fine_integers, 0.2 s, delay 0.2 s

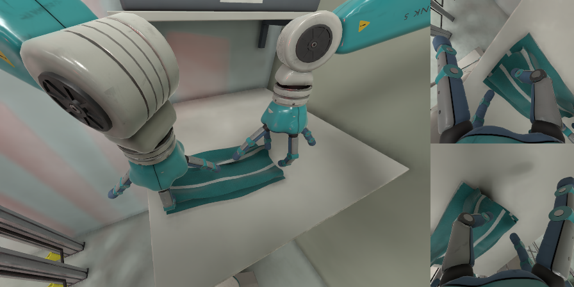R 380 -173 51, -10 -3 -99, -99 -12 10, 44, tips 0 -29 123, 96 0 108, 0 29 123, -96 0 108. L 325 65 51, 21 6 -98, 96 19 22, 45, tips 0 29 123, 94 0 111, 0 -30 123, -96 0 108. Base. Head -6 42. Camera 160 -8 296, 74 -8 -67, -10 -99 0
38019,-17271,5141,22816,-20223,-839,4439,0,-2899,12291,9606,0,10832,0,2880,12282,-9607,0,10825,32479,6451,5119,19101,23196,2746,4510,0,2897,12297,9382,0,11069,0,-2953,12264,-9632,0,10814,0,0,0,-1041,7341

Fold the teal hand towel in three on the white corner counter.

35220,-16996,3535,23405,-22774,1306,4419,0,-2889,12290,9583,0,10869,0,2924,12327,-9563,0,10869,30348,5501,3588,19273,23533,2032,4493,0,2950,12251,9690,0,10763,0,-2953,12264,-9571,0,10882,8,-1,6,-1042,7335
